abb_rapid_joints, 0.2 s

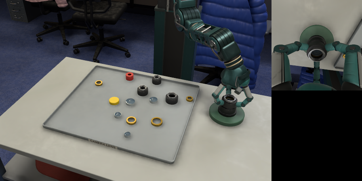R joints -37 28 77 22 -72 145, 464 337 66, -1 -1 -100, -33 -95 1, 50, tips 0 -33 142, 29 17 140, -28 16 139. Torso joints 793. Base. Camera 1368 309 755, -75 -28 -60, -34 94 -1
MoveAbsJ [-36.8,28.1,77.1,22.2,-72.2,145.5], vmax, fine, tool0;
g_MoveTo 49.5;
Set_thumb [0.0,-33.2,142.0];
Set_index [28.8,16.6,139.6];
Set_middle [-28.3,16.3,139.4];
Set_torso [793.4];
Set_base [0.0,0.0,0.0];

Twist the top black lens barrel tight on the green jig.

MoveAbsJ [-37.5,27.1,78.3,19.5,-70.3,150.4], vmax, fine, tool0;
g_MoveTo 51.4;
Set_thumb [0.0,-35.2,143.0];
Set_index [29.8,17.6,141.6];
Set_middle [-29.3,17.3,141.4];
Set_base [-0.1,0.0,0.0];
